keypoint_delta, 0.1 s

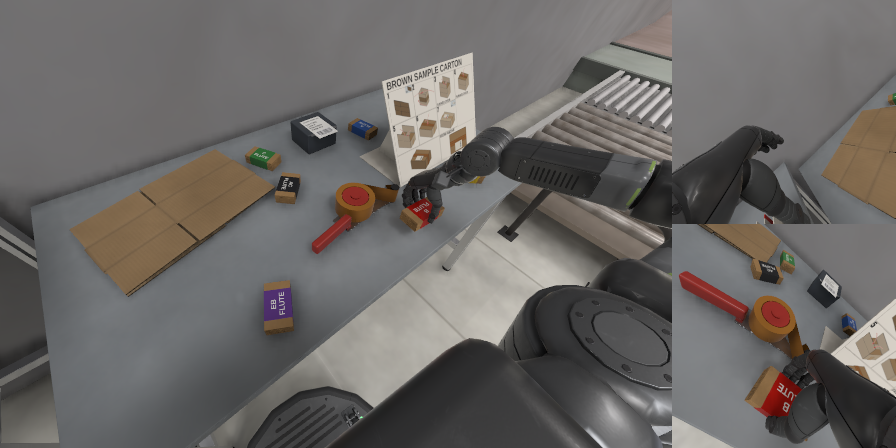R 236 486 449, 11 98 -15, -61 19 77, 50, tips 15 12 125, 21 78 126, 4 77 125, -13 76 122, -27 73 109. L -503 260 172, -18 87 46, 32 50 -80, 96, tips 15 12 123, 21 -106 124, 4 -106 125, -13 -107 122, -28 -104 102. Base. Head -32 46. Camera 558, 4 77 63, 100 -5 0

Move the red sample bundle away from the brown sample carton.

R505534501492504514510497490t500542487i499477495m500488498r500495499l500498500 L500500500 B500500500 E501500
